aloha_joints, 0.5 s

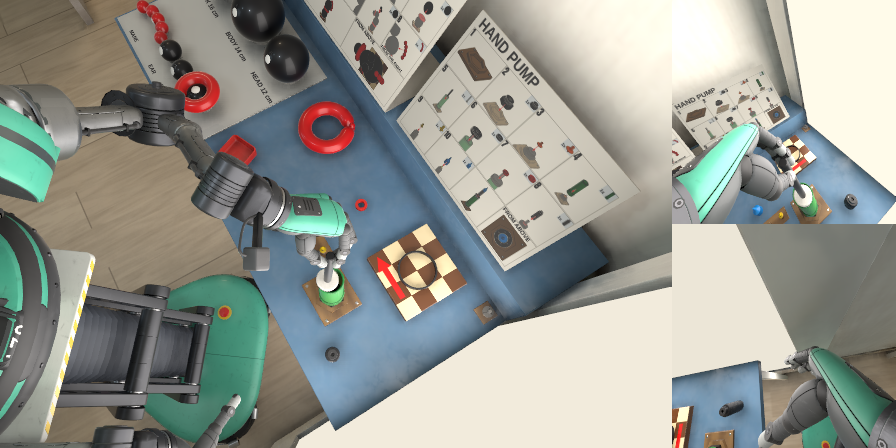R joints -36 -5 -18 139 -23 -72 107, 322 -115 941, 52 55 -65, 21 -82 -53, 96, tips 15 -12 123, 21 106 124, 4 106 125, -13 107 122, -28 104 102. L joints 20 38 -20 132 25 -94 68, 450 165 1101, 15 -32 -93, -92 -38 -2, 6, tips 15 -34 124, 24 -54 125, 7 -57 125, -10 -42 56, -22 -42 51. Torso joints 385. Camera 474 12 1759, -3 30 -95, 100 10 0
[0.358, 0.658, -0.341, 2.311, 0.434, -1.632, 1.183, 0.07, 0.015, -0.034, 0.124, 0.024, -0.054, 0.125, 0.007, -0.057, 0.125, -0.010, -0.042, 0.056, -0.022, -0.042, 0.051, -0.621, -0.093, -0.313, 2.430, -0.401, -1.262, 1.861, 1.00, 0.015, -0.012, 0.123, 0.021, 0.106, 0.124, 0.004, 0.106, 0.125, -0.013, 0.107, 0.122, -0.028, 0.104, 0.102, 0.385]

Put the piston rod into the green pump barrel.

[0.342, 0.668, -0.376, 2.332, 0.364, -1.608, 1.192, 0.00, 0.016, -0.048, 0.119, 0.022, -0.047, 0.123, 0.006, -0.050, 0.122, -0.010, -0.042, 0.057, -0.021, -0.041, 0.052, -0.620, -0.094, -0.313, 2.430, -0.401, -1.263, 1.861, 1.00, 0.015, -0.012, 0.123, 0.021, 0.106, 0.124, 0.004, 0.106, 0.125, -0.013, 0.107, 0.122, -0.028, 0.104, 0.102, 0.385]
